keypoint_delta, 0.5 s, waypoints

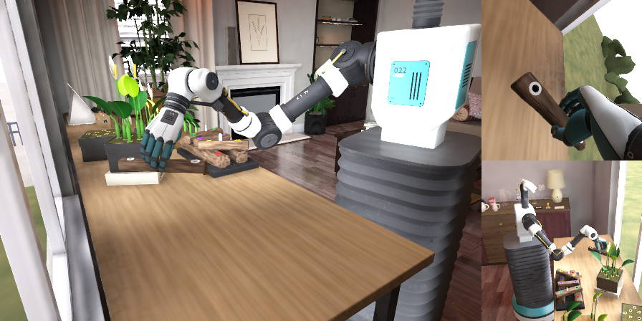R -208 250 728, -33 94 12, -9 9 -99, 33, tips 16 23 124, 21 70 125, 4 70 125, -12 66 121, -28 66 110. Base. Camera 383, -1 32 95, 100 2 0

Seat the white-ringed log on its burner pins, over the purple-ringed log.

R544448483514501499502499531t500521494i499486497m500493498r500497499l500500500 B500500500
